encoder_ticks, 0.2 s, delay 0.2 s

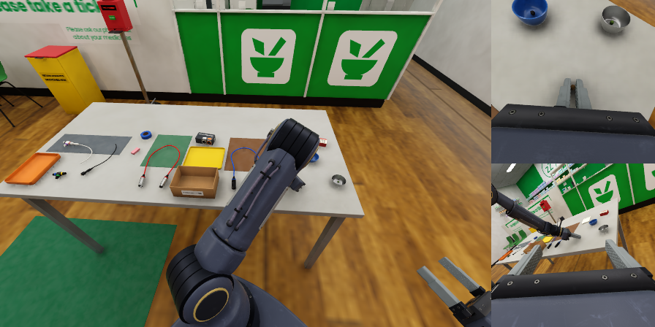R joints 33 31 1 118 76 72 46, 448 -182 214, 47 88 -7, 80 -46 -39, 110. L joints -12 61 -42 95 116 36 50, 627 247 16, 65 -23 -73, -33 -94 1, 8. Torso joints 518. Camera 34 52 733, 52 46 -72, 66 -76 0
2427,2395,2059,3393,2916,2872,2571,110,1907,2746,1566,3125,3365,2455,2619,8,518

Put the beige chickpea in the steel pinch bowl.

2427,2395,2059,3393,2916,2872,2571,110,1906,2745,1566,3124,3362,2453,2622,5,518
